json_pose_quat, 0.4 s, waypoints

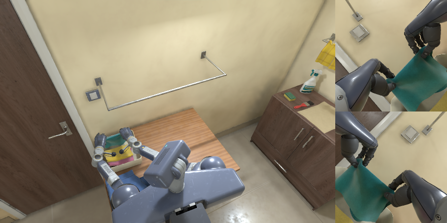R 722 165 941, 69 14 -71, 66 28 69, 2, tips 21 35 124, 22 54 127, 8 51 126, -13 47 122, -28 49 109. L 717 297 940, 70 -10 -71, -68 23 -70, 4, tips 12 -34 124, 22 -51 126, 8 -55 128, -12 -47 122, -27 -87 110. Base. Camera -284 152 2159, 65 -23 -72, -34 -94 0
{"right": {"position": [0.722, 0.165, 0.941], "rotation": [0.260, 0.531, 0.758, 0.276], "gripper": 0.002, "thumb": [0.021, 0.035, 0.124], "index": [0.022, 0.054, 0.127], "middle": [0.008, 0.051, 0.126], "ring": [-0.013, 0.047, 0.122], "little": [-0.028, 0.049, 0.109]}, "left": {"position": [0.717, 0.297, 0.940], "rotation": [0.268, -0.559, 0.738, -0.269], "gripper": 0.004, "thumb": [0.012, -0.034, 0.124], "index": [0.022, -0.051, 0.126], "middle": [0.008, -0.055, 0.128], "ring": [-0.012, -0.047, 0.122], "little": [-0.027, -0.087, 0.110]}, "base": [0.000, 0.000, 0.000]}

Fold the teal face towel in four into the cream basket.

{"right": {"position": [0.691, 0.166, 0.926], "rotation": [0.244, 0.539, 0.761, 0.266], "gripper": 0.000, "thumb": [0.020, 0.071, 0.105], "index": [0.018, 0.027, 0.113], "middle": [0.005, 0.040, 0.120], "ring": [-0.013, 0.048, 0.121]}, "left": {"position": [0.686, 0.297, 0.925], "rotation": [0.254, -0.564, 0.742, -0.258], "gripper": 0.000, "thumb": [0.020, -0.070, 0.106], "index": [0.018, -0.027, 0.114], "middle": [0.005, -0.038, 0.119], "ring": [-0.012, -0.047, 0.121], "little": [-0.028, -0.088, 0.110]}}
